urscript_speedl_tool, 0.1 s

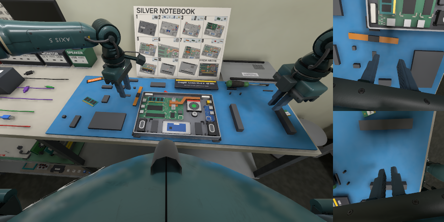R 362 339 297, -1 100 1, 13 1 -99, 12. L -163 366 394, 1 100 0, -25 0 -97, 37. Base. Head 0 52. Camera 441, 0 78 62, 100 0 0

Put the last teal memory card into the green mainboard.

speedl(in_tool([0.000, 0.000, 0.000, 0.00, 0.00, 0.00]), a=5) # right
rq_move(228) # right
speedl(in_tool([-0.254, 0.075, 0.000, 0.01, 0.01, 0.42]), a=5) # left
rq_move(170) # left
set_base([0.000, 0.000, 0.00])
set_head([0.00, 0.00])
